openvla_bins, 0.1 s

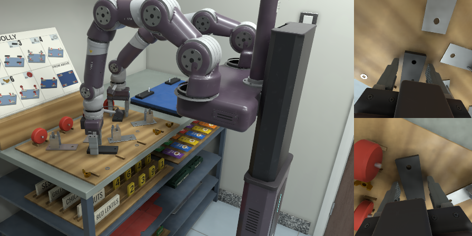R -266 -21 1474, -5 91 42, 100 4 4, 61. L -300 106 1191, -4 91 41, -5 -42 91, 61. Base. Camera 634, 5 -91 -42

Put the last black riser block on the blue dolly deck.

128 129 128 128 128 128 166 128 128 128 128 128 128 165 128 128 128
